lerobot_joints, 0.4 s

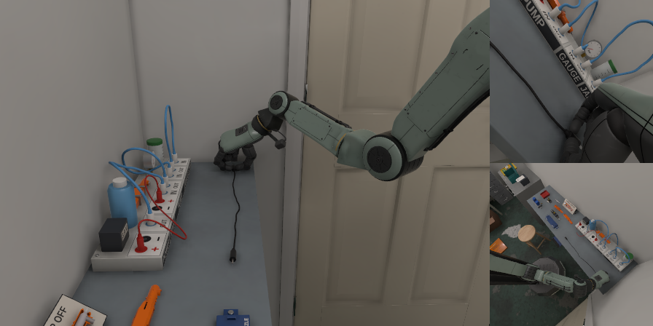R joints 19 25 78 26 -65 -65, 747 -138 0, 27 -22 -94, 79 60 9, 0, tips 22 41 128, 25 68 130, 8 53 80, -14 49 72. Torso joints 655. Base. Camera 106 768 467, 51 -77 -37, -84 -55 0
{"j1.pos": 18.7, "j2.pos": 25.1, "j3.pos": 78.4, "j4.pos": 26.1, "j5.pos": -65.2, "j6.pos": -64.9, "grip.pos": 0, "thumb_x.pos": 21.8, "thumb_y.pos": 41.2, "thumb_z.pos": 127.8, "index_x.pos": 24.8, "index_y.pos": 67.6, "index_z.pos": 129.9, "middle_x.pos": 8.1, "middle_y.pos": 52.8, "middle_z.pos": 80.0, "ring_x.pos": -13.5, "ring_y.pos": 49.3, "ring_z.pos": 71.7, "t1.pos": 655.1, "forward.pos": 0.0, "left.pos": 0.0, "turn_left.pos": 0.0}

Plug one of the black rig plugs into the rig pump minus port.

{"j1.pos": 18.8, "j2.pos": 25.3, "j3.pos": 80.2, "j4.pos": 25.6, "j5.pos": -67.1, "j6.pos": -63.9, "grip.pos": 0, "thumb_x.pos": 23.8, "thumb_y.pos": 47.3, "thumb_z.pos": 124.9, "index_x.pos": 25.8, "index_y.pos": 61.6, "index_z.pos": 127.1, "middle_x.pos": 8.1, "middle_y.pos": 53.8, "middle_z.pos": 75.3, "ring_x.pos": -13.5, "ring_y.pos": 50.7, "ring_z.pos": 67.4, "t1.pos": 655.0, "forward.pos": 0.0, "left.pos": 0.0, "turn_left.pos": 0.0}
